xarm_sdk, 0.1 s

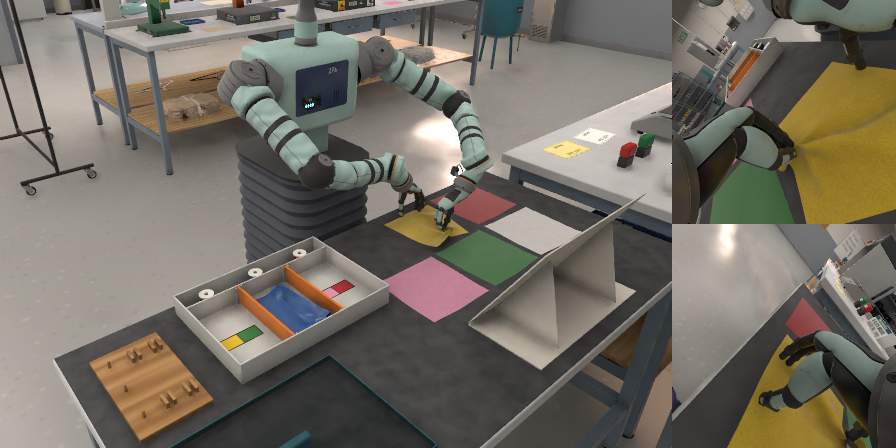R 275 186 18, 0 0 -100, 5 100 0, 52, tips 13 7 104, 18 71 105, 3 71 105. L 420 176 32, 0 0 -100, 5 100 0, 0, tips 13 -36 103, 16 -47 104, 4 -46 104. Base. Camera 1305 -985 856, -66 56 -50, 65 76 0
right.set_servo_cartesian([275.4, 186.3, 18.4, 180.0, -0.2, 176.9])
right.set_gripper_position(546)
right.move_thumb(12.9, 6.9, 104.4)
right.move_index(18.1, 71.3, 105.2)
right.move_middle(3.2, 71.2, 105.0)
left.set_servo_cartesian([420.0, 175.5, 31.7, -179.8, 0.2, 177.0])
left.set_gripper_position(0)
left.move_thumb(12.9, -35.7, 102.8)
left.move_index(16.4, -47.3, 104.2)
left.move_middle(4.0, -46.4, 103.8)
base.move(0.0, 0.0, 0.0)

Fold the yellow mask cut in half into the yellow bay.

right.set_servo_cartesian([276.4, 185.9, 16.9, 179.7, 0.1, 176.9])
right.set_gripper_position(543)
right.move_thumb(13.3, 6.9, 104.0)
right.move_index(18.1, 71.7, 105.1)
right.move_middle(3.2, 71.0, 104.9)
left.set_servo_cartesian([420.0, 175.6, 31.6, -179.8, 0.2, 177.0])
left.move_thumb(14.4, -48.5, 97.5)
left.move_index(16.5, -37.1, 100.2)
left.move_middle(4.1, -43.5, 102.9)
